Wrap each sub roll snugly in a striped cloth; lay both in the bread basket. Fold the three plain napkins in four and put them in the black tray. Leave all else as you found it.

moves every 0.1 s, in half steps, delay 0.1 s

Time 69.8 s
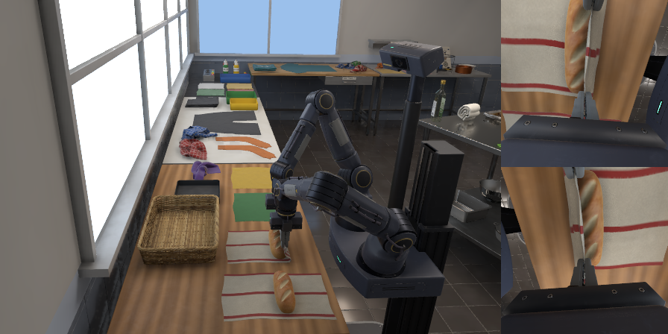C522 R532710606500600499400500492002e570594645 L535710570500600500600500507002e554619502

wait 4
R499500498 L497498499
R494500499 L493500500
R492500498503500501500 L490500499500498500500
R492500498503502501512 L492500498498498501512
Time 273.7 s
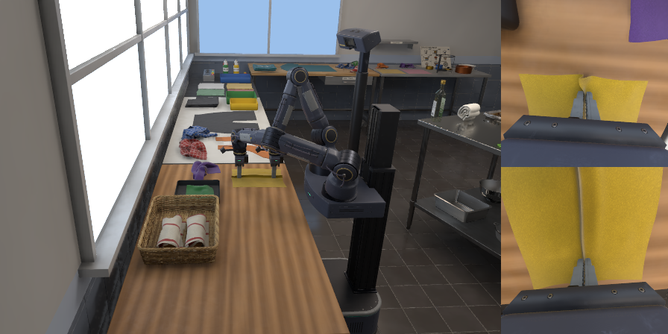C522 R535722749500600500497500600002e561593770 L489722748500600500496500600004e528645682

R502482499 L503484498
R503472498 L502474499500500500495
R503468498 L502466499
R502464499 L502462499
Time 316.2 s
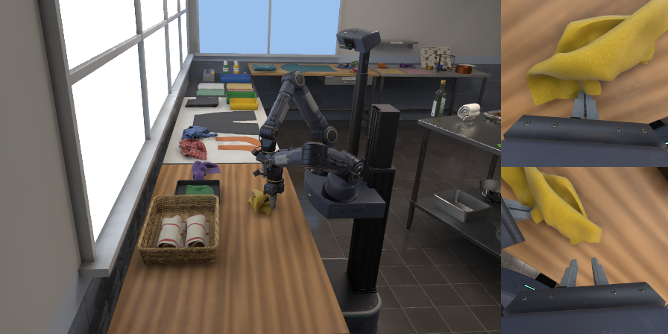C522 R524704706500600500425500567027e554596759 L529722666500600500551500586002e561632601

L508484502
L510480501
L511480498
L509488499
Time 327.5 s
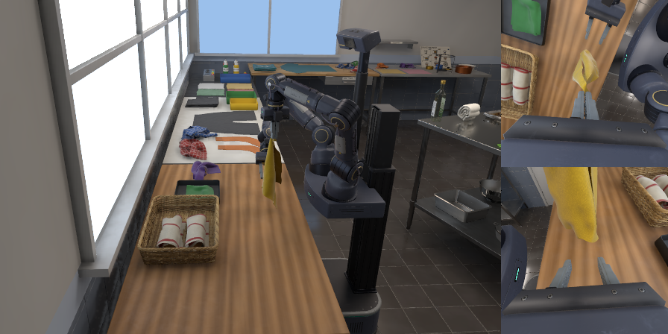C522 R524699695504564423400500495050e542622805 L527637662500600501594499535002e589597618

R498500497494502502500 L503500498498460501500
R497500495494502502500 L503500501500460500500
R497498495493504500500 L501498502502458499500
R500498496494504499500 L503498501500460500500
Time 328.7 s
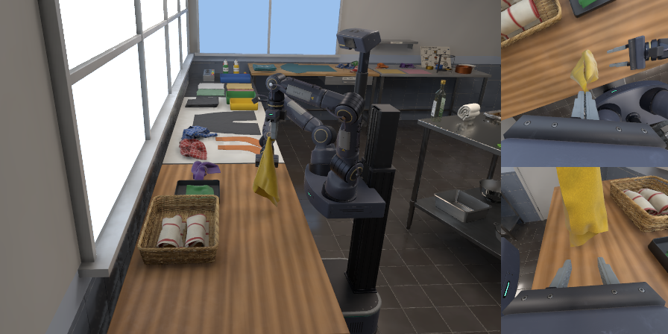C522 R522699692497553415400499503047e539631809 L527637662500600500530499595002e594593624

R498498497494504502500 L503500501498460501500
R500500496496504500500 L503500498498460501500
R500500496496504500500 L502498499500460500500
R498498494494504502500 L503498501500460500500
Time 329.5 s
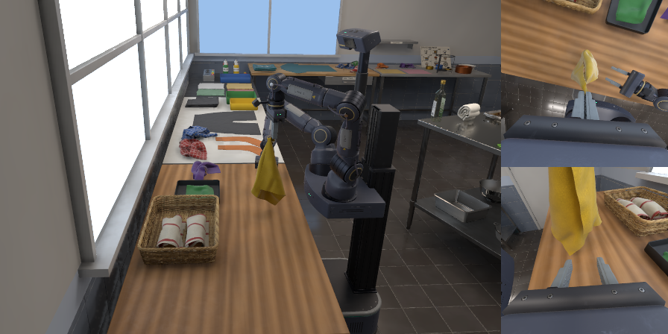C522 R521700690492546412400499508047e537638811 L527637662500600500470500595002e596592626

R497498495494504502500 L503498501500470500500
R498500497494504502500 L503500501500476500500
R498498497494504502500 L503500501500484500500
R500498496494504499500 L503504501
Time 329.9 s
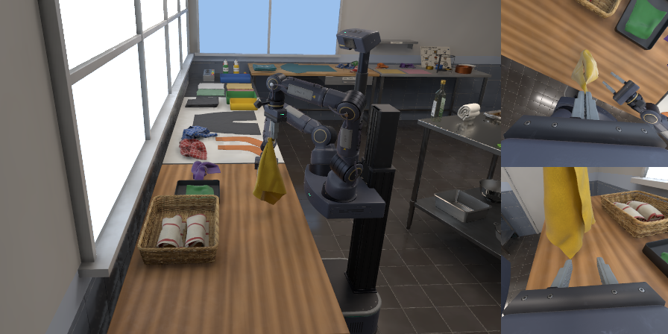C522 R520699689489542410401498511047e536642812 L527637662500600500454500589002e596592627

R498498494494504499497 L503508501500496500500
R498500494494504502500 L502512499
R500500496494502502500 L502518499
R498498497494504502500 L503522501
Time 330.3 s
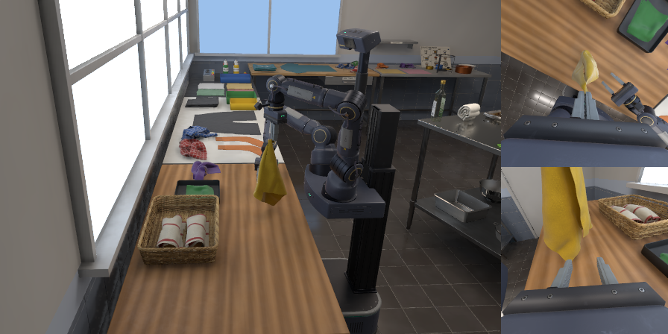C522 R519700688487538409401499514044e535646813 L527640662500600500452500588002e596592627

R498498497496504500500 L503524501
R500500496496502500500 L503524501
R498500497496502500500 L502522499
R499500498496502500500 L502516499
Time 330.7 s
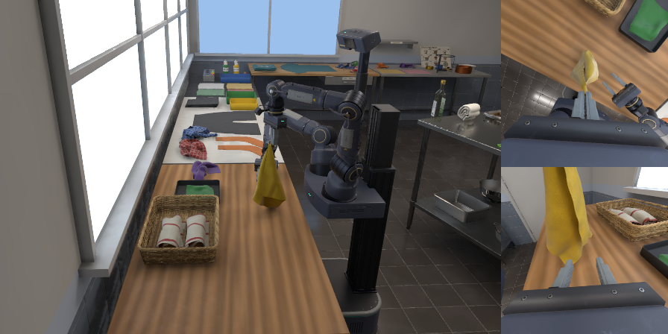C522 R518700687485535408401499516044e534650814 L527645662500600500452500588002e597592627

R502498499497502499500 L503510501
R502498499
hold
hold
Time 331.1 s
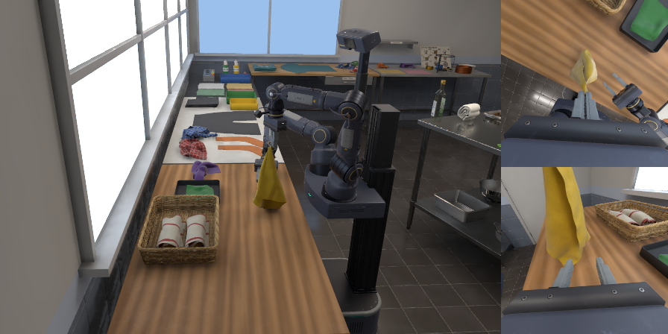C522 R518699687484534407401500517044e534651814 L527647662500600500452500588002e597592627

hold
hold
hold
hold
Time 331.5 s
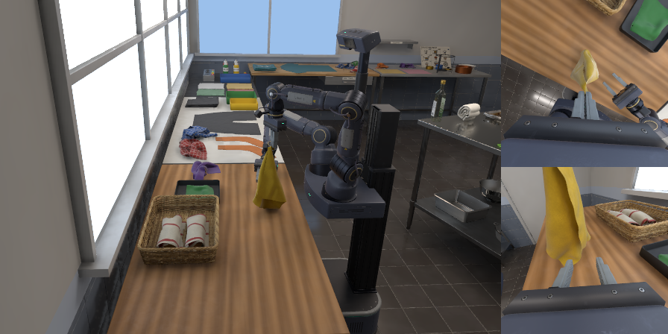C522 R518699687484534407401500517044e534651814 L527647662500600500452500588002e597592627

hold
hold
hold
hold
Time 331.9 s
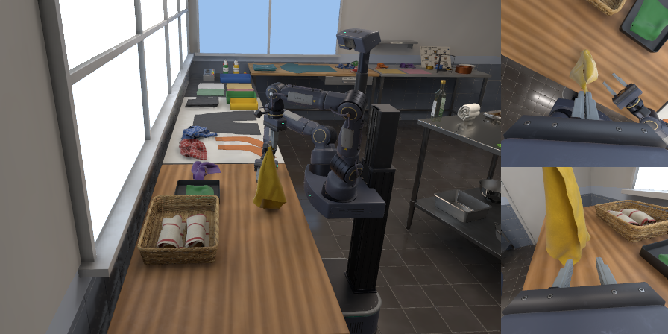C522 R518699687484534407401500517044e534651814 L527647662500600500452500588002e597592627

hold
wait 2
R506498494500504500500
R510496489500506500500
R513494483500510500500
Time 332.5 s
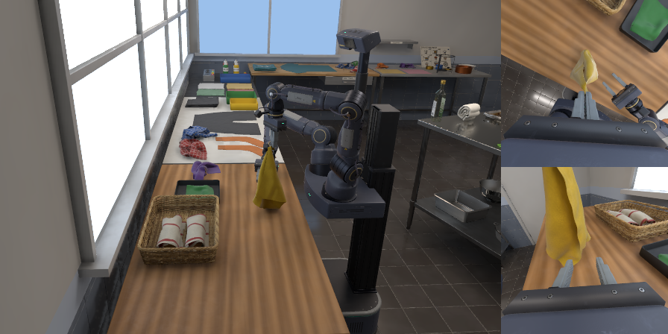C522 R519699686482534408402500519044e533649812 L527647662500600500452500588002e597592627

R512494478500514500497
R512496474500518500500
R511496472501518502500
R508496471501520502500
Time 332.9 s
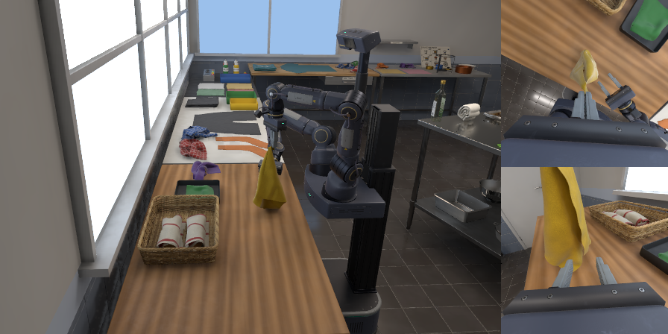C522 R521698681471534410405500530041e529643802 L527647662500600500452500588002e597592627

R505498471500520500497
R501500471500516500500
R496502472500510500500e480506454
R492506472500508500500
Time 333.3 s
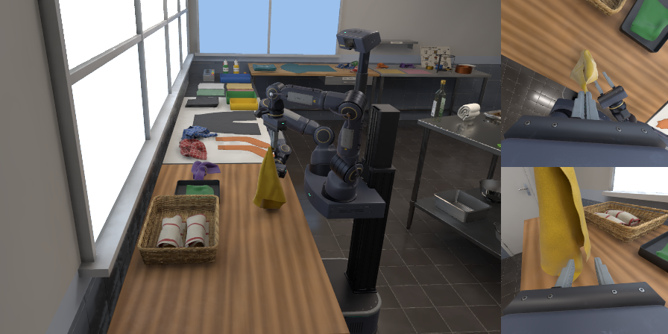C522 R521699674461534414409500541038e524641790 L527647662500600500452500588002e597591627

R487508473500508500500
R486508474500506500500
R484508479500504500500
R486508485500502500500
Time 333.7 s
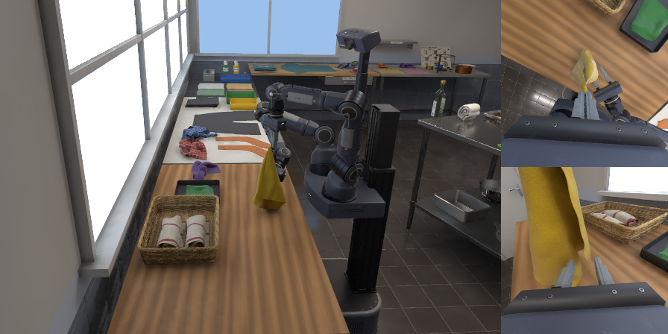C522 R517701669457534416411500545038e521643783 L527647662500600500452500588002e597591627

R489506490500502500500
hold
hold
R503498501
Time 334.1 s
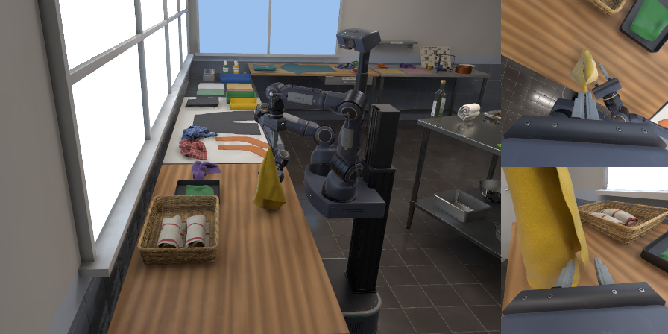C522 R516702667457534417411500546038e520644782 L527647662500600500452500588002e597591627

hold
R503498501500500500462
hold
hold
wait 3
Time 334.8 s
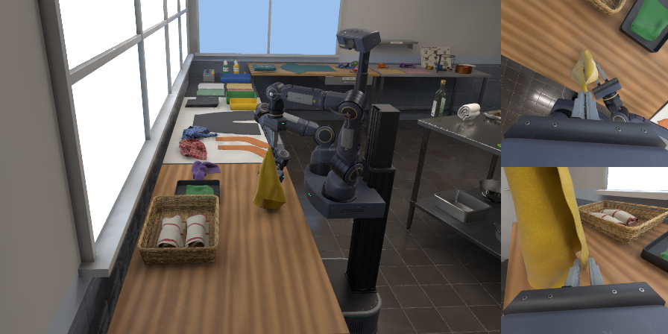C522 R516702667457534417411500546002e520644781 L527647662500600500452500588002e597591627

hold
hold
hold
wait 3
R503496508503500501500 L502498499500504500500
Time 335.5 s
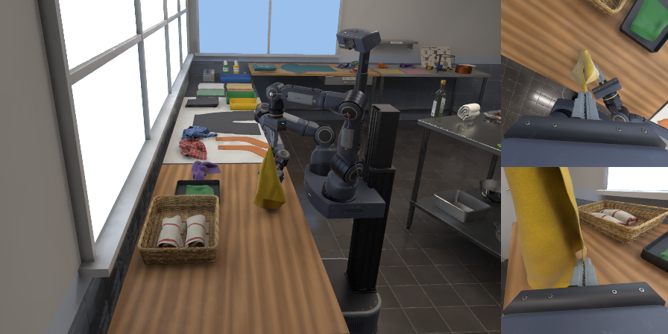C522 R516702667457534417411500546002e520644781 L527647662500600500452500588002e597591627

R502490515504498500500 L503498498500510500500
R503484527508496497500 L505498497498516501500
R504482536511494495500 L505498497498520501500
R505478542513492494500 L507496496500524500500
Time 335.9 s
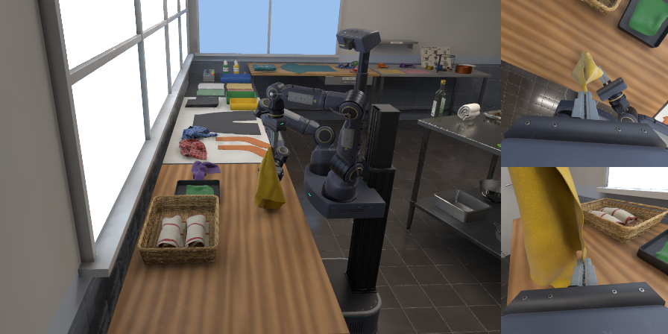C522 R516699672459540418410499544002e525635786 L528647661500600500462500592002e598591627

R506476543515492493500 L508496495500528500500
R508474542515492493500 L508496495500528500500
R510474541516490492500 L507498496500530500500
R508474538516490492500 L506498494500530500500
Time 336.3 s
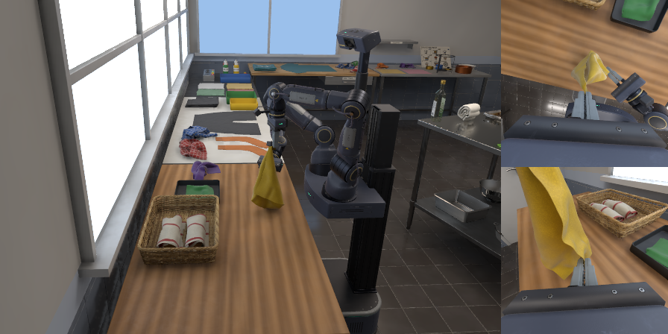C522 R517694681467551420407499538002e537618792 L529646660500600500482500598002e600591627

R508474535517490494500 L507498493500530500500
R510474531516492495500 L507498493500528500500
R511472529517492496500 L508498495500528500500
R511472529517490496500 L508498495500528500500
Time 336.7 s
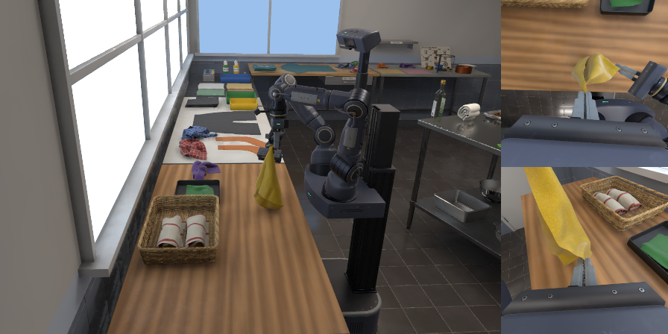C522 R519688688474561425405499532002e552603791 L530646659500600500504500600002e602590628

R513472527518490495500 L508500495500530500500
R514474529518490495500 L508500495500530500500
R513472527517492496500 L508498495498530501500
R514472526517492496500 L508498495498530501500
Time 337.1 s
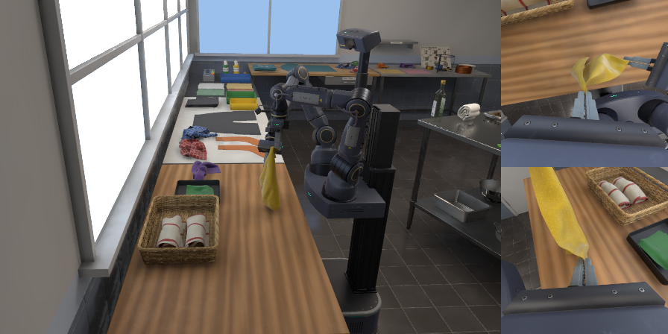C522 R521683694481571432403498525002e566594787 L531646657500600500526500597002e604589630

R514472526518490495500 L507500493500528500500
R515472524518490495500 L507502493500528500500
R516472521517492496500 L508502495500528500500
R516474521517492496500 L508502495500530500500
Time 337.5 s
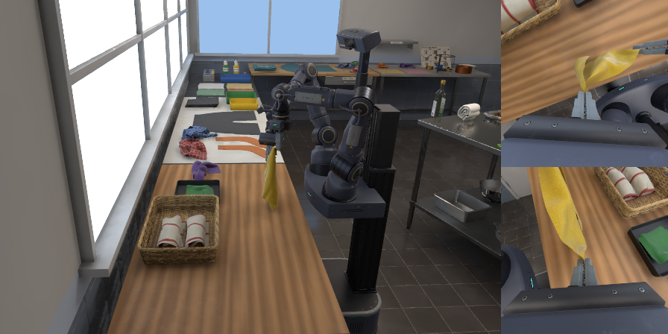C522 R524677699488580441402498518002e575590785 L532647656500600500546500589002e607589631

R515474519518490495500 L510502494500530500500
R515474516518490495500 L510504494500530500500
R515474512517492496500 L508504495500528500500
R515474509518492498500 L508504495500528500500
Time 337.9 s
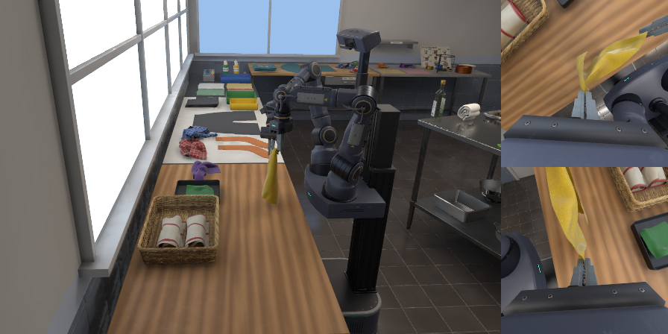C522 R527671703493587451401499512002e579588785 L534648655500600500564500577002e609588633

R514474508518492498500 L510504494500530500500
R514474508519492500500 L510504494500530500500
R514474508519492500500 L510506496500530500500
R513476509519494500500 L510506496500528500500
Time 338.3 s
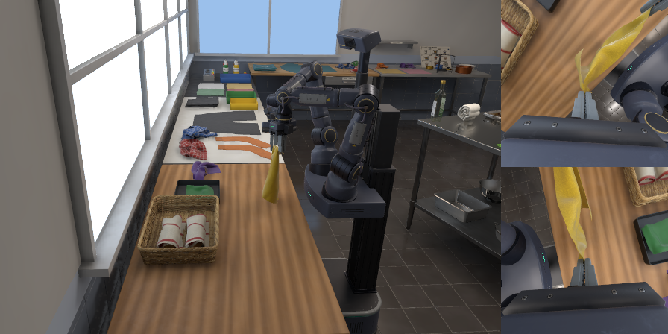C522 R530666705496593464400498506002e579588784 L535649653500600500580500560002e611587635

R513476509519494500500 L510506496500528500500
R514474508519494500500 L510506496501530502500e515494519
R513476506518494498500 L511506498501530502500e515496519
R513476509519492500500 L511506498498528501500e511498514
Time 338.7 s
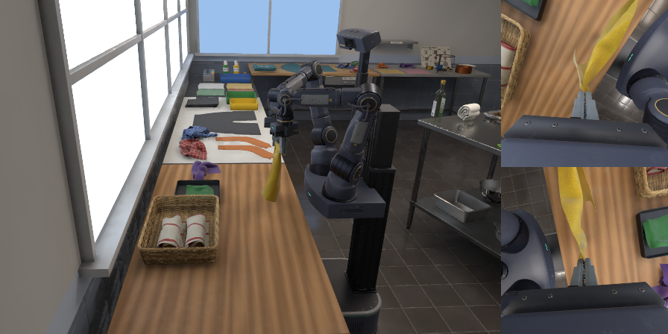C522 R532661706498597477400499502002e579587781 L537651652500600500591500542002e614586638

R513476509519492500500 L509508499498530501500e508498509
R512476507519494500500 L508508497500530500500e507498507
R512476507519494500500 L509510499500528500500
R510478505519494500500 L511510498500526500500
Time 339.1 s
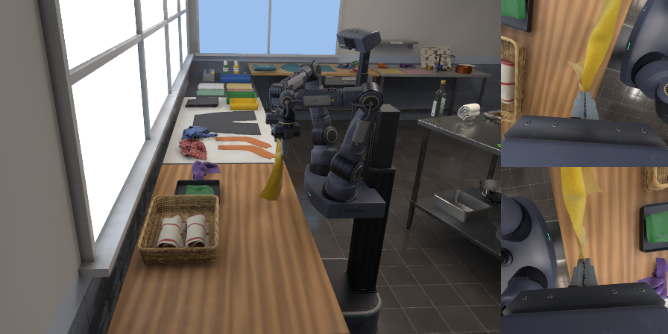C522 R534656708499600491400499496002e577587778 L538653652500600500598500521002e616586640

R510482505514494500500 L509508499500522500500
R509486504512496500500 L506504501500518500500
R507490503507498500500 L506504501500512500500
L504502500500506500500
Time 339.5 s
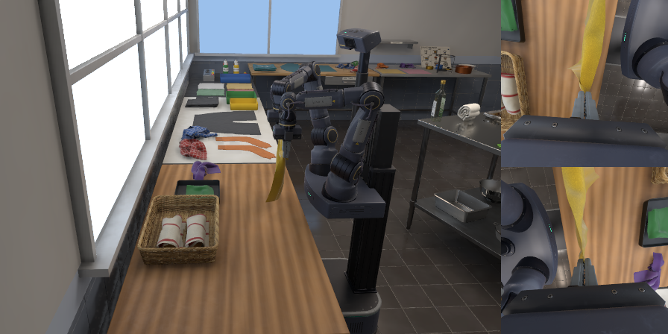C522 R535653708499600500400499494002e575587776 L539654652500600500600500508002e617586641

hold
hold
hold
hold
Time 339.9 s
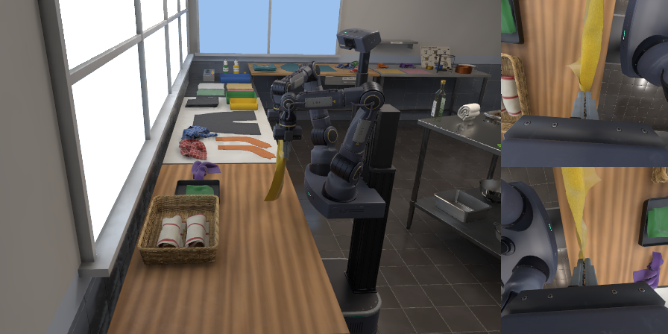C522 R535653708499600500400499493002e575587776 L540655651500600500600500507002e617586641

hold
hold
hold
hold
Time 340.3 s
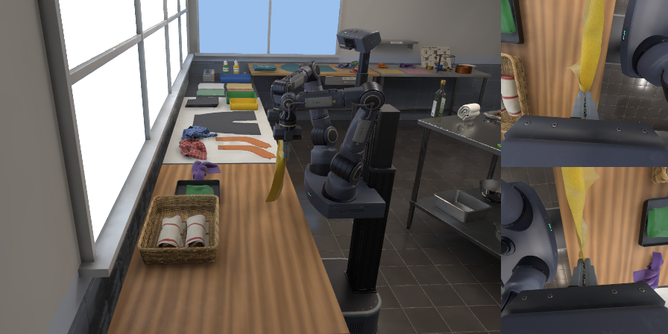C522 R535653708499600500400499493002e575587776 L540655651500600500600500507002e617586641

hold
hold
hold
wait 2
R502498503502498499500 L502502499
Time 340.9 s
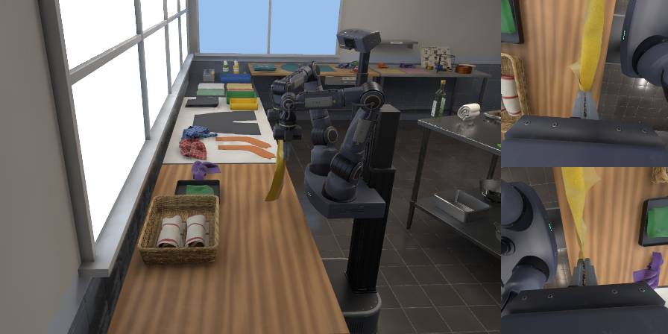C522 R535653708499600500400499493002e575587776 L540655651500600500600500507002e617586641

R502496506 L502504499
L502504496
R503498505 L502504496
R502498506499500498500 L502506496
